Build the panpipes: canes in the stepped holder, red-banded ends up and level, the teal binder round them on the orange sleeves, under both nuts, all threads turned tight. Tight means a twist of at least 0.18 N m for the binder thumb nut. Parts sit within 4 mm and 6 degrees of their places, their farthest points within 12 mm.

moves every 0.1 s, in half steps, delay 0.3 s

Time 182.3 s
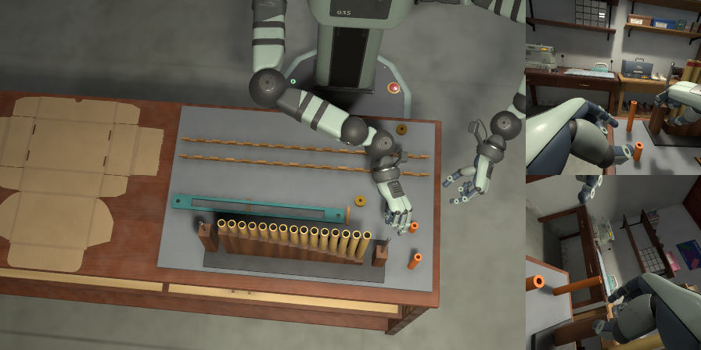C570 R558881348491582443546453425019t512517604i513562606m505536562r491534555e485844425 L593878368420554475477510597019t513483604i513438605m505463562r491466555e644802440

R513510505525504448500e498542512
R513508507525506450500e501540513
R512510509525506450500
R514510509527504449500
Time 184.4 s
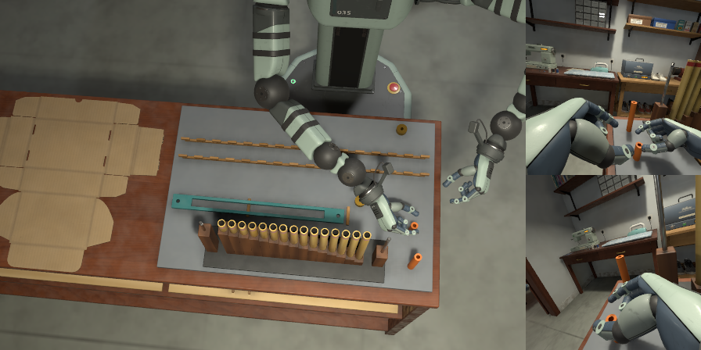C570 R572896354590541490489500401019t512517604i513562606m505536562r491534555e486876438 L593878368420554475477510597019t513483604i513438605m505463562r491466555e644802440

R498518502t500505500i500494500
R498504502i500494500
Rt500504500i500494499
Rt500504500i500494499
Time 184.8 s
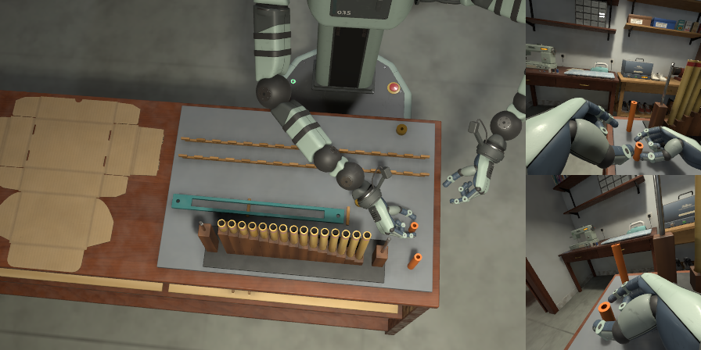C570 R572903354590542490489500401019t512517604i513561606m505536562r491534555e487877439 L593878368420554475477510597019t513483604i513438605m505463562r491466555e644802440

Rt500504500i500494500
Rt500504500
Rt500504500i500499500
Rt500503499i500496498
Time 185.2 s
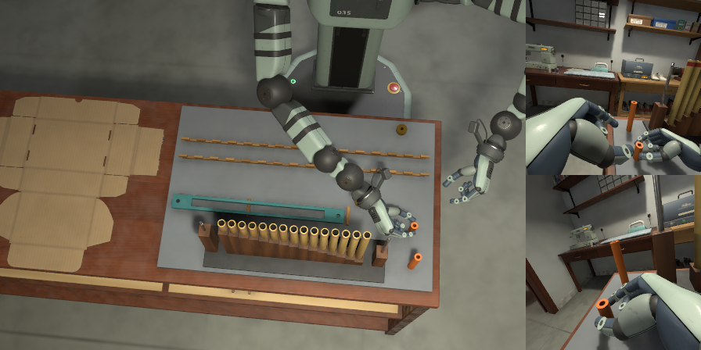C570 R571904353590542490489500401010t513523604i513554605m505536562r491534555e487877439 L593878368420554475477510597019t513483604i513438605m505463562r491466555e644802440

Rt500506498i501492497m500500498r500500498
R500496502m500500497
R500482502t501507498i501493498r500500497
R497466504t501507498m500500497
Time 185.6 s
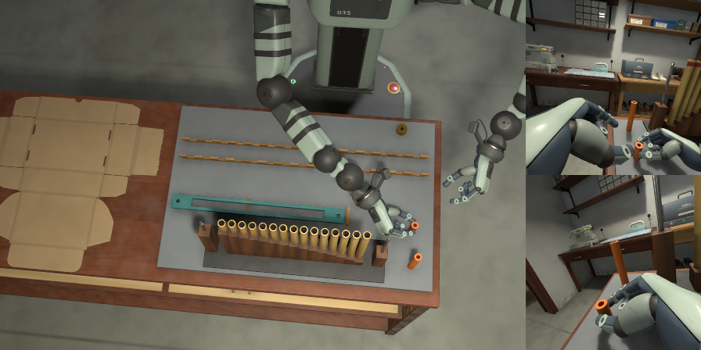C570 R571904353590542490489500401007t513525605i513552605m505536562r491534555e487877439 L593878368420554475477510597019t513483604i513438605m505463562r491466555e644802440

R497454504t501508498r500500498e493492494
R495450503m500500497r500500498e493490492
R491446502i501493498r500500498e488486489
R479440502500502500500m500500497r500500498e480484490
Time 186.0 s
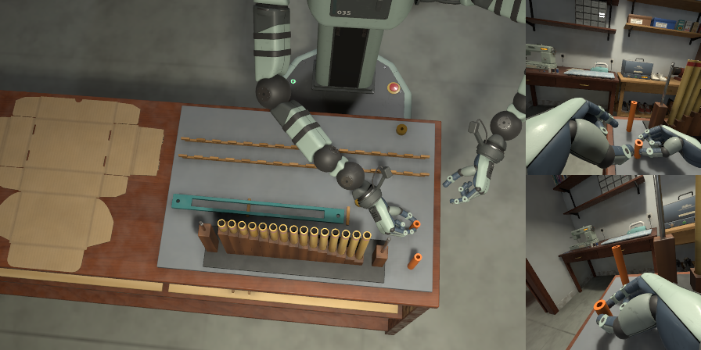C570 R572901353590542490489500401005t512526604i513550605m505536559r491534552e486877438 L593878368420554475477510597019t513483604i513438605m505463562r491466555e644802440

R449438501500504500500r500501498e453480492
R418436501500506500500e427474497
R398438501500508500500m500500498r500501498e412464502
R389440503498510500500e410462510
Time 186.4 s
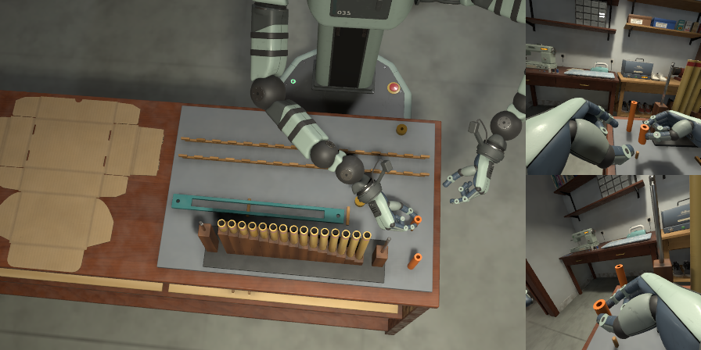C570 R570889353590542489488500401004t513526604i513549605m505537556r491534550e483874437 L593878368419554475477510597019t513483604i513438605m505463562r491466555e644802440

R385442504498512500500e409456516
R385444504500514500500m500501499r500501499e414456521
R384446506500514502500e417448525
R382446506498514502500
